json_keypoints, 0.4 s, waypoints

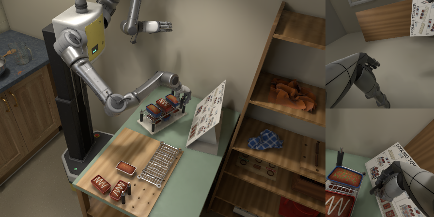R 674 -15 191, 0 -1 -100, 73 68 -1, 10, tips 17 39 134, 25 65 135, 6 66 135, -11 60 132. L 456 231 515, 31 88 -37, -92 18 -35, 104, tips 9 10 133, 25 -112 135, 6 -113 135, -11 -113 131. Camera 836 -1297 1245, -16 74 -66, 96 27 7
{"right": {"points": [674.5, -14.0, 310.7, 663.1, -24.9, 190.8, 685.2, -4.5, 190.6], "thumb": [16.7, 38.8, 133.7], "index": [25.4, 64.7, 135.2], "middle": [6.3, 65.7, 135.1], "ring": [-11.2, 60.0, 131.7]}, "left": {"points": [419.1, 125.7, 559.2, 399.6, 241.8, 493.2, 513.2, 219.9, 537.1], "thumb": [8.8, 9.9, 133.1], "index": [24.9, -112.5, 134.8], "middle": [6.5, -112.5, 135.3], "ring": [-11.4, -113.3, 131.3]}}

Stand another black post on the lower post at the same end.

{"right": {"points": [683.6, 63.8, 319.8, 677.5, 55.6, 199.8, 688.8, 72.1, 199.8], "thumb": [16.7, 57.8, 126.7], "index": [23.3, 53.0, 131.1], "middle": [6.2, 58.9, 132.1], "ring": [-11.2, 60.5, 131.7]}, "left": {"points": [419.1, 126.4, 559.1, 399.6, 242.5, 493.1, 513.2, 220.7, 536.9]}}
